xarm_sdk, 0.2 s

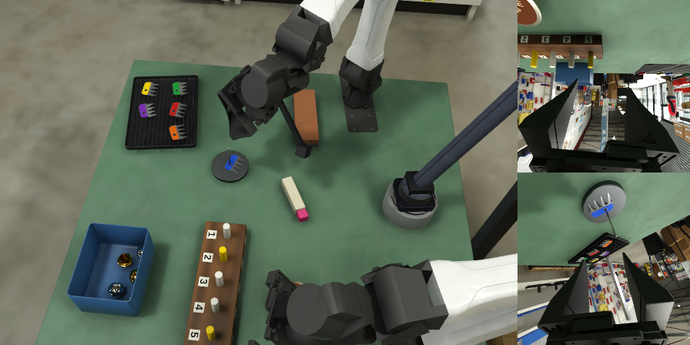R 332 -129 109, 64 -23 -73, 50 85 17, 56. L 298 307 129, 75 -13 -65, 28 95 13, 75. Camera 319 516 889, -2 -57 -82, -100 3 0
right.set_servo_cartesian([332.0, -129.0, 109.0, 166.8, 41.0, 140.5])
right.set_gripper_position(635)
left.set_servo_cartesian([298.4, 307.0, 129.2, 168.5, 48.3, 154.8])
left.set_gripper_position(850)

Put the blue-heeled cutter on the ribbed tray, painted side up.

right.set_servo_cartesian([332.4, -113.8, 105.8, 176.2, 42.6, 150.6])
